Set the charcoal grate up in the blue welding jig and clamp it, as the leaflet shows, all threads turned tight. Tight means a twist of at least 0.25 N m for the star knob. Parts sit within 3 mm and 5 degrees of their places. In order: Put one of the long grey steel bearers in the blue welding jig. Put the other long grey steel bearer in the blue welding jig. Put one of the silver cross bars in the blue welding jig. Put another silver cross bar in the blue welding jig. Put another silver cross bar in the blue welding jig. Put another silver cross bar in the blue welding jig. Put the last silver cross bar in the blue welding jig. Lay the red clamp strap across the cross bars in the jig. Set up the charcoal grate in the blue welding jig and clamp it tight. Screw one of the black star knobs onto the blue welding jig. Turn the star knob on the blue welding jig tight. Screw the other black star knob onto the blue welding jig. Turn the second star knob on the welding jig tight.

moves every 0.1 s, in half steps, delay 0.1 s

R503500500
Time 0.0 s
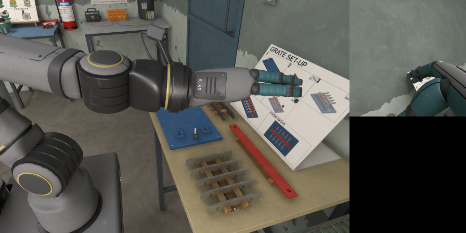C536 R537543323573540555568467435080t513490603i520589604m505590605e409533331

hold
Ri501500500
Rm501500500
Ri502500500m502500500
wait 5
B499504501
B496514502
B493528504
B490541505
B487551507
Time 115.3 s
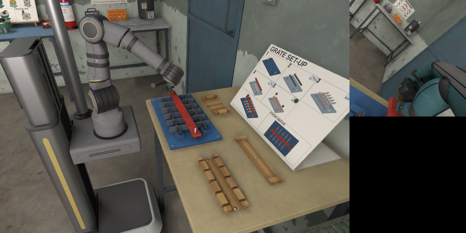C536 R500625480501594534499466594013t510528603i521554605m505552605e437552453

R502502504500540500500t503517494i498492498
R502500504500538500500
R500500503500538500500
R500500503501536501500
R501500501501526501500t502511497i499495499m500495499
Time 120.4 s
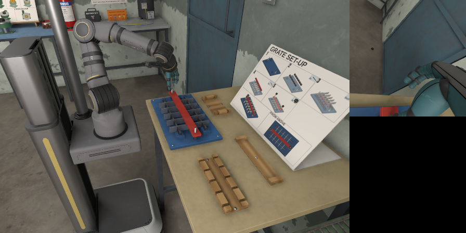C536 R502623487501600500537500593057t512505604i520575605m505574605e420562478

R532500527
R541500508
R542500490
R533500473e536486484
R521500462e524492489
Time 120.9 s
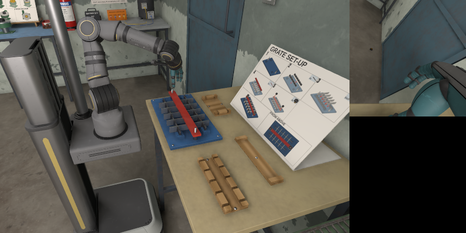C536 R508623491500600500537500593057t512505604i520575605m506574605e426559475

R502500459
R486500462
R472498474
R463500488
R462500506
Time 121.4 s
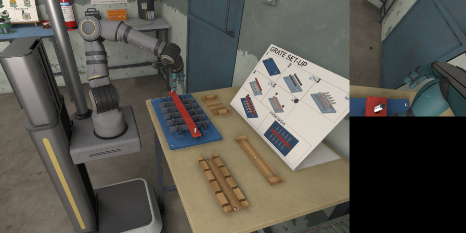C536 R508623483500600500537500593057t512505604i520575605m506574605e427559474

R467500521
R482500535e475516521
R499500540
R516502536
R530500527
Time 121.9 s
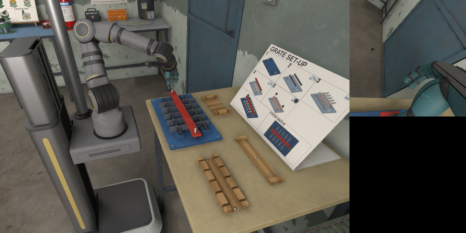C536 R502623488500600500537500593057t512505604i520575605m506574605e420562479

R540500509
R544500494
R536500476e537488483
R522500464e526492489
R504500460
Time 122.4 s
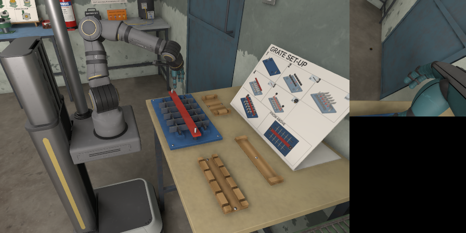C536 R510624490500600500537500593057t512505604i520575605m506574605e428559475

R487500461
R472500472
R464500486
R462500506
R466500520
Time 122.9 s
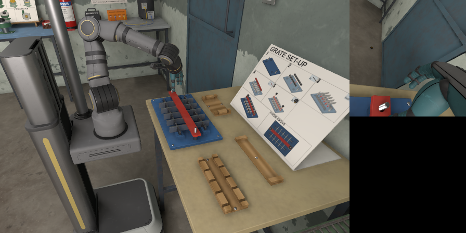C536 R506624483500600500537500593057t512505604i520575605m506574605e426560476

R480500533e473518521
R496500537
R516500536
R528500528
R540500512
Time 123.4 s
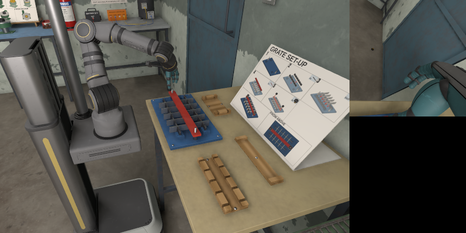C536 R503624490500600500537500593057t512505604i520575605m506574605e420563479

R542500495
R536500479e538486486
R524500465e528492487
R507500460e511496494
R491500459e496500499
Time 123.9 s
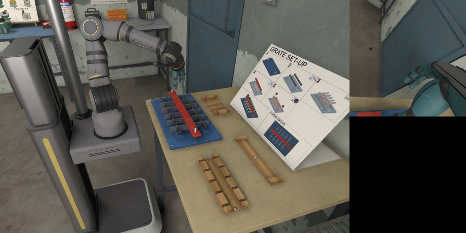C536 R510624489500600500537500593057t512505604i520575605m506574605e429559476

R473500470
R464500483
R460500502
R464500516
R468500509
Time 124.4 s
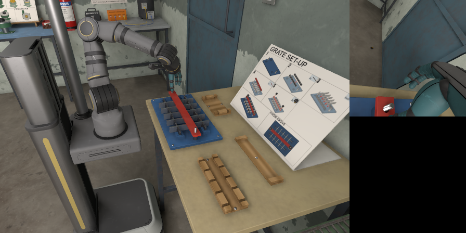C536 R505624483501600500537500593057t512505604i520575605m506574605e424561477

R474500493
R494498471e503500503
R515500462e527488492
R523500469
hold
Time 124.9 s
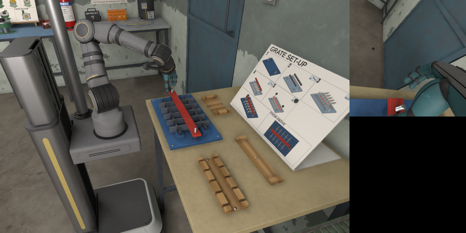C536 R501624481501600500537500593057t512505604i520575605m506574605e421562479

hold
hold
hold
Re493490475
Re489478450
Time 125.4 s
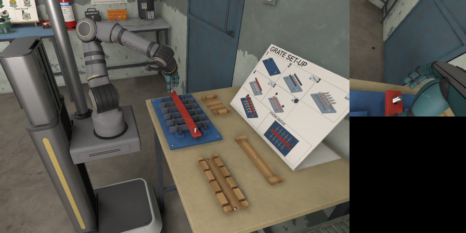C536 R502624479500600500537500593057t512505604i520575605m506574605e423561478

Re489474435
Re491476435
Re493480439
Re495484444
Re496488448
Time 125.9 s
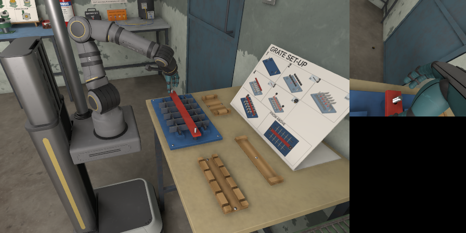C536 R502624479500600500537500593057t512505604i520575605m506574605e421556465

Re498490455
hold
hold
hold
R503480500500502500500
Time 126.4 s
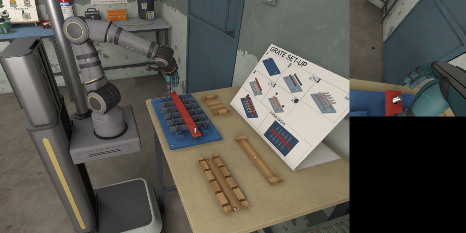C536 R502624479500600500537500593057t512505604i520575605m506574605e421554457

R510460501500504500500
R533450506501514499500
R559456513503524497500
R580472519504534496500
R592488521504540496500
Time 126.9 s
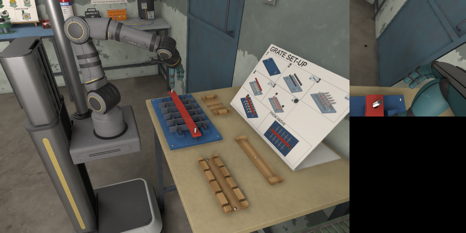C536 R509616481501600500546499589057t512505604i520575605m506574605e422554457

R596498522505542494500
R597500521504542493500
R597500521504542493500
R597500521504544493500
R597500524505544491500
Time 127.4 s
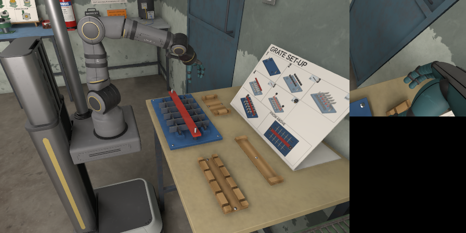C536 R531615486505600502572495569057t512505604i520575605m506574605e435552452

R600500524505544491500
R607498525505542491500
R613500524505542491500
R619504524505540491500
R621506521504538493500
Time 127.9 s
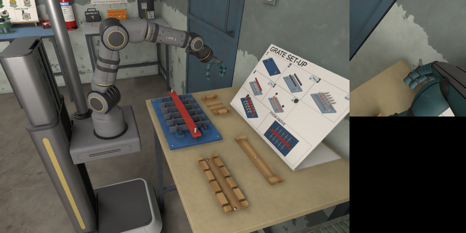C536 R554615491511599503591489541057t512505604i520575605m506574605e454555445

R624508515503534494500
R625508511503530494500
R626508510503526494500
R622512508501522493500
R611526506500518494500
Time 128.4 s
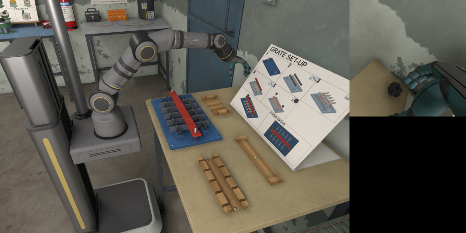C536 R583616494514599503597485517057t512505604i520575605m506574605e477568452

R595540503500514494500
R569554498500510497500
R542558495
R520542496
hold
